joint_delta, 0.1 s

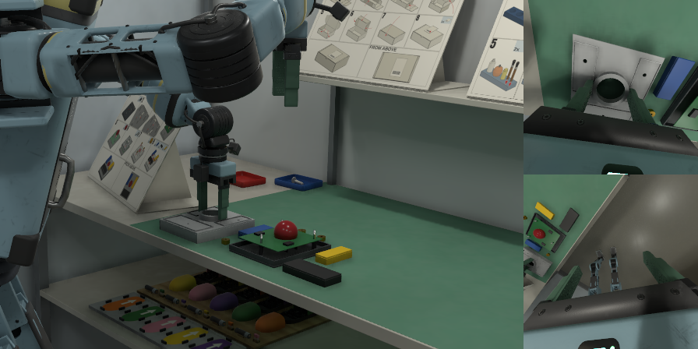R joints 108 35 -68 102 -82 113 -111, 445 -168 1172, 0 0 -100, 0 -100 0, 110. L joints 74 68 -89 111 -112 69 -99, 377 369 823, 1 1 -100, 57 -82 -1, 61. Torso joints 486. Base. Camera 215 -1504 1362, 14 96 -23, 99 -14 2

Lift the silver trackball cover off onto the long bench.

L500500500500500500500515 B500500500
